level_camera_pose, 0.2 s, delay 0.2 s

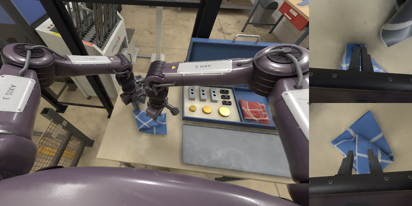R 13 572 305, 0 100 0, -55 0 -84, 29. L -101 629 392, 20 95 -26, 79 0 61, 3. Base. Head 7 56. Camera 648, 0 83 56, 100 0 0
R503643326500600500445500416029 L475657348520595474579500561003 B500500500 E500500

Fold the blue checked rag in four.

R496646328500600501430501429029 L475657348523593470579500561004
